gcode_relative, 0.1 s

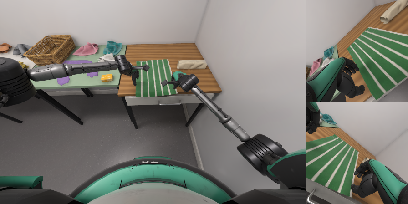R 565 -134 879, 27 1 -96, 96 3 27, 28, tips 15 25 124, 21 69 126, 4 68 125, -13 69 122, -27 71 110. L 594 111 883, 1 0 -100, -100 7 -1, 46, tips 15 -16 124, 21 -78 126, 4 -77 125, -12 -77 122, -28 -79 109. Base. Head 0 51. Camera 98 0 1350, 57 0 -82, 0 -100 0

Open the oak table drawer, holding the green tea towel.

T1 G91 G1 X0.4 Y0.0 Z-0.3
T2 G91 G1 X0.4 Y0.0 Z-0.3
M100 (base) 0.7 0.0 0.0
